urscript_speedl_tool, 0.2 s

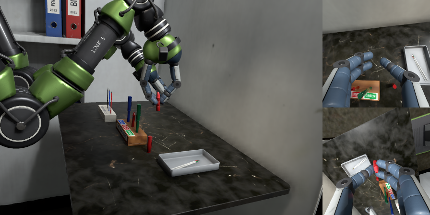R 7 161 618, 0 100 0, -99 0 -11, 0, tips 0 -10 145, 12 9 147, -12 5 145. L 31 208 864, 58 71 40, 34 23 -91, 14, tips 0 16 146, 12 -15 147, -12 -15 146. Base. Camera 1161, 3 29 96, 100 -9 0

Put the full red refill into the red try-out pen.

speedl(in_tool([-0.002, 0.001, 0.000, 0.00, 0.00, 0.00]), a=5) # right
rq_move(255) # right
set_thumb([0.000, 0.000, 0.000]) # right
set_index([0.000, 0.000, 0.000]) # right
set_middle([0.000, 0.000, 0.000]) # right
speedl(in_tool([-0.117, -0.131, -0.121, -1.09, 0.43, -0.21]), a=5) # left
rq_move(227) # left
set_thumb([0.000, 0.000, 0.000]) # left
set_index([0.000, 0.000, 0.000]) # left
set_middle([0.000, 0.000, 0.000]) # left
set_base([0.000, 0.000, 0.00])
